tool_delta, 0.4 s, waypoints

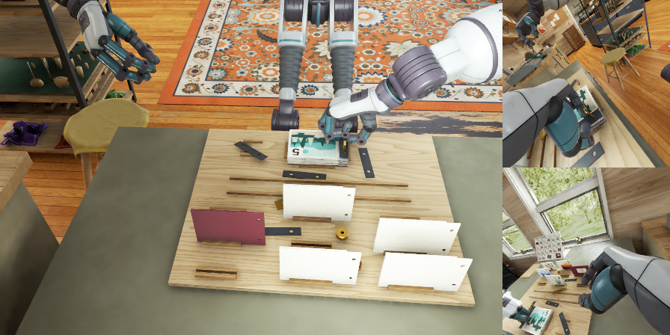R -242 499 832, 76 64 -8, -11 1 -99, 20, tips 21 38 153, 30 78 154, 6 78 155. L 177 733 824, -9 100 -1, 98 9 -18, 4, tips 25 -39 134, 27 -73 135, 9 -55 84. Base. Camera 772, -4 70 71, 100 5 0

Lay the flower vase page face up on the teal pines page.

R545560579500500499501t500500500i500500500m500500500 L499500500501500500506t500505500i499495500m500500500 B500500500
